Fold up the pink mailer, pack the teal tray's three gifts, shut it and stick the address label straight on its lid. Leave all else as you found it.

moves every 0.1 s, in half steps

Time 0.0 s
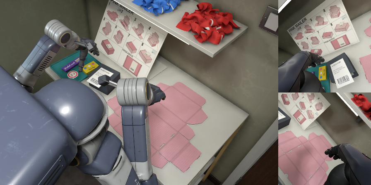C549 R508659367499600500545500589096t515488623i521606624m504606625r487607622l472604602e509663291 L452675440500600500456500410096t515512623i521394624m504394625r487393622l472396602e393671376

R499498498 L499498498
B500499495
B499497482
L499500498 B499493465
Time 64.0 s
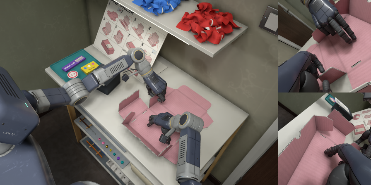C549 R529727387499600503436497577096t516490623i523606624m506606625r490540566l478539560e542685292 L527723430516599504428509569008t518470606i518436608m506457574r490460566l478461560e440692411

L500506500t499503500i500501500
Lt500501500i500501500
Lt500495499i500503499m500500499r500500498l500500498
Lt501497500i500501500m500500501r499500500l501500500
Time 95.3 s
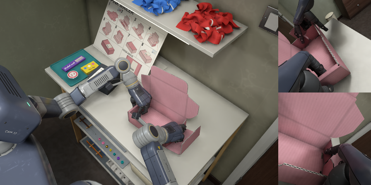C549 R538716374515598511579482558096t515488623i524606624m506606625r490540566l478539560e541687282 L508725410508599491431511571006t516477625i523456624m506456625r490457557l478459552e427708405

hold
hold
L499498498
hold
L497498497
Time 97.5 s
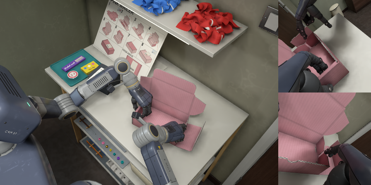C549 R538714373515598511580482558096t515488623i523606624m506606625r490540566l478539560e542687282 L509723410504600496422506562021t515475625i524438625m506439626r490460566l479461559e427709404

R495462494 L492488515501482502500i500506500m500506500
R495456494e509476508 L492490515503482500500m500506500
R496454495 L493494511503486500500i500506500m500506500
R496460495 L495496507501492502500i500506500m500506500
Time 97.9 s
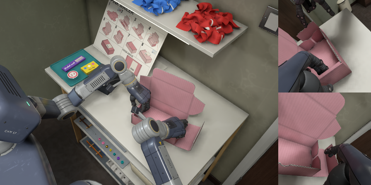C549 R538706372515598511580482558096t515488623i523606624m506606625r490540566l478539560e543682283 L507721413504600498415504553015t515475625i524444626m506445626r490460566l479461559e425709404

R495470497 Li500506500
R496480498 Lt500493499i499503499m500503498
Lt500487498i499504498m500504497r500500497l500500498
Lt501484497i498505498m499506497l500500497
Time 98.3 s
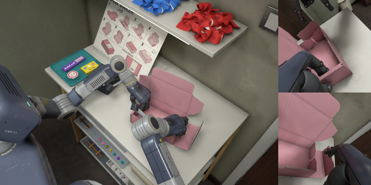C549 R537701372515598511579482558096t515488623i523606624m506606625r490540566l478539560e544681285 L507721413503600498415504552006t515470624i524449625m507449625r490460565l479461558e425709404

Lt501488497i499505498r500500497
Lt501489497i498506498m499507497r500500497l501499497
R498496494500494500500t500509501i500492501m500492500 Lr500500497
R497494484498482501500t500513501i500488501m500488500 L499498498500502500500r500500497l501499498
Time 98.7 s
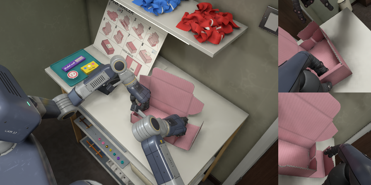C549 R537701371514598511577482561095t515491624i523600626m506602625r490540566l478539560e544681284 L507721413503600498415504552005t515469624i523449625m506449625r490460561l479460555e425709404

R499490472498466501500t500513501i500488500m500488500e495500433 L497498497500506500500r500499497l500500498
R500486460498452501500t500502501i500501500m500501500e487500408 L497498497500510500500
R507486459502444499500t500504500i500500501m501500500r500500498l501500498e475508397 L497498497500512500500r500499497l500500498
R514490467506442498500t500497498i500498500m500497500r500500501l501500500e465518398 L497498497502514499500
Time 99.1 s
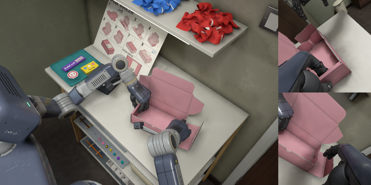C549 R538699363509598516549482585080t515501625i523595626m506597625r490540565l479539559e541681265 L507721413503600498419504559005t516470624i523449625m506450625r490459558l479460553e426708405

R522494473511444498500t500500499i500497500m500495500r500500501 L497500497500516500500
R527494477513444497500t500501499i500498499l500500501 L499500498500516500500t500488497r500499499l500499499
R531496481515444495500t500503500i500501500m500498500 L499498498500516500500
R531498487519444497500t500508501i500497500m500496500r500500498l500500498 L497498497500514500500
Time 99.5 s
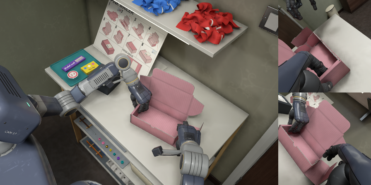C549 R545697359502596528510471595075t515502625i523593626m506592625r490540566l479539560e533686250 L507721412503600497427504568005t516470625i523448626m506451625r490458557l478459551e428706406

R529500491523446502500t499500500i500499500m500499500r499500500l500500499 L497500497500510500500t499488497i499507497m500504498r499499499l500499499
R527502495524448506500m500501500r500500501l500500501 L499500498500506500500
R526504499526448509500r500500501l500500501 L497498500500504500500
R524504503528448508500 L497498500
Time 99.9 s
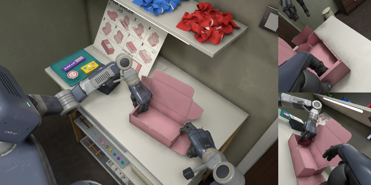C549 R550698359485589542479456587074t515502625i523591625m506591625r490540566l479539560e531694255 L507721412502600497430503571005t516470625i523449625m506451625r490457556l478458551e428705407

R524504506528448508500
R523506509528448511500 Lt498488497
R522506510523454509500
R516504510518466506500
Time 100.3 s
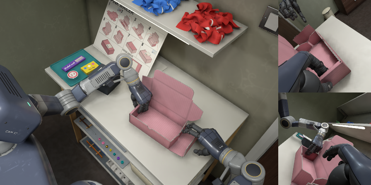C549 R555699361459576549452436560075t515502624i523591625m506592625r490540566l479539560e537694271 L507721412502600497430503572005t516470625i523449625m506451625r489457556l478458551e428705407

R508500506511480504500
R500498503504492502500
hold
hold
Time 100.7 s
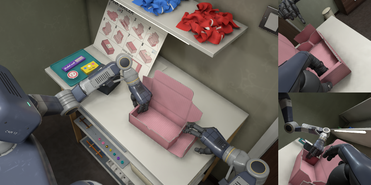C549 R556699362454574549450433554075t515502624i523591625m506592625r490540566l479539560e538692276 L507721412502600497430503572005t516470625i523449625m506450625r489457556l478458551e428705407

hold
R507510505499496498500 L499500498t499494498i499503499m500502499
R515520514499492498500e516476534 L500498497t500499500i500500501m500501500
R520528520500490500500e519470553 L500496497t500502500i500498500m500499500
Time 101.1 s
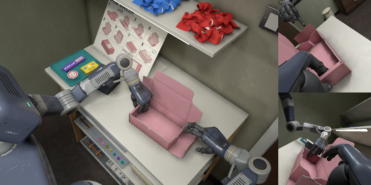C549 R558702364453574547447433553075t515502624i523591625m506592625r490540566l479539560e540689279 L507721412502600497430503572007t516471625i524448626m507450626r489457556l478458551e429705407

R521532519500488500500 L499492498t500503500i500497500m500497500
R512530514 L497480500500494500500t500504500i500494500m500496500
R502524506499496498500 L497464500500488500500t500506499i502486499m500488500r500501502l500501501
R497520500 L508446491504482505500t500506500i501483500m500486500r501503503l501503503
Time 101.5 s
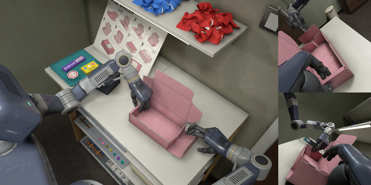C549 R561708366450574544445433550075t515502624i523591625m506592625r490540566l479539560e542686289 L508715412502600498426503567019t516476625i524442627m507442625r490458557l478459551e429704407

R496518498 L525442476509478511500t500502500i500488499r500502506l500501504e530466514
R497520500 L547474457514484517500t500497500i500495499r500501504l501501503
R496520501 L561518448516492518500t500495500l501501506
R497516500 L546556461510496512500r500500502
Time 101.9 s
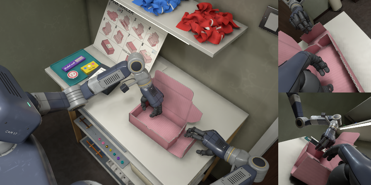C549 R561713367450574544445433550075t515502624i523591625m506592625r490540566l479539560e541687291 L518713403490599508420487559026t516475625i524433625m507433625r490460562l479461557e438697407

R497510500 L518576482r500500502
L500572494r500500502
L494556500r500500502
R496498498 L494538502r500500502
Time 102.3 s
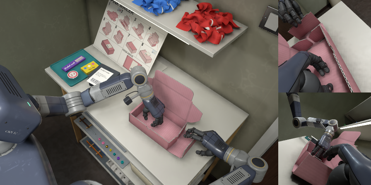C549 R560714367450575544444433550075t515502624i523591625m506592625r490540566l479539560e541687291 L520727401490599508420487558023t516474625i524435624m506435625r490460564l479461559e437703403

L494524502r500500502
L494524505m500498501
L492524506i500497502m500497501
Li500495503m500496502
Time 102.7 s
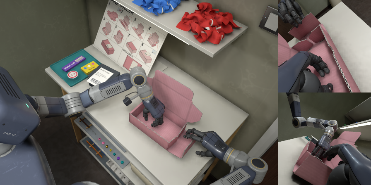C549 R560714366450575544445433550075t515502624i523591625m506592625r490540566l479539560e541687291 L520727401491599507420489558022t516474625i524437624m506436624r490460566l479461559e436703403

Lm500495502
Li500494503m500495502
Li500493503
R500498503 Li500492502
R501498504 Lm500496502
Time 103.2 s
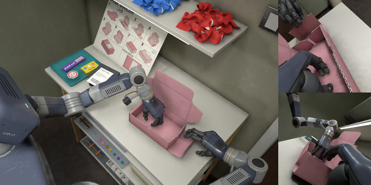C549 R560714366450575544445433550075t515502624i523591625m506592625r490540566l479539560e541687292 L520727401491599507420489558023t516474625i523436625m506433625r490460566l479461559e436703403

Li500491502m500496501
hold
Li501490502
hold
R494512502 Li501490502
R488534505500502500500 Li501489502
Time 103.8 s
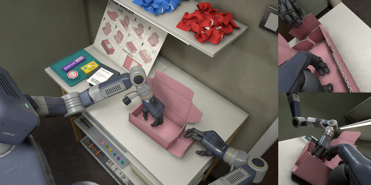C549 R560715367450575544444433550075t515502624i523591625m506592625r490540566l479539560e541687292 L519727401491599507420489559024t516474625i524435625m506433625r490460566l479461559e436703403

R481538511501504502500
R473522521
R471510525e492514491 Li501488503m501498502
R471504525
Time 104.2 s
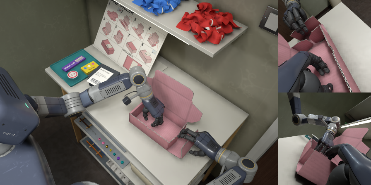C549 R555720370451574546446433550074t515502625i523591625m506592625r490540566l479539560e539692290 L519727401491599507420489559024t516474625i524435625m506432625r490460566l479461559e436703403

R474498522
R477486522504500505500t501500500 Li500487502m500498502
R483474517508500509500
R489470509509500511500
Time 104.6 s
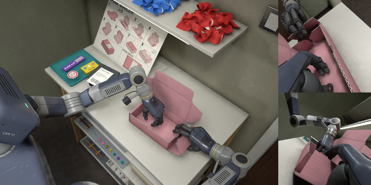C549 R550717374449571548448430549076t515501624i523591625m506592625r490540566l479539560e537694290 L519727401491599507420489559024t516474625i524435625m506433625r490460566l479461559e436703403

R492472506512500514500 Li500486502
R491476508513500515500 Lm500498502
R488478510511500509500 Li501485502
R485480513t501504500
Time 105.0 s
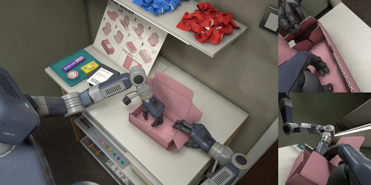C549 R548711376443562553454422542078t515499624i523591625m506592625r490540566l479539560e536697291 L520727402492599507420489559025t516474625i523433625m506433626r490460566l479461559e436703403

R482484516501500502500 Lm500498501
R482488516t501506501
R483490517t501506501
R482494516t501507501 Li501489502
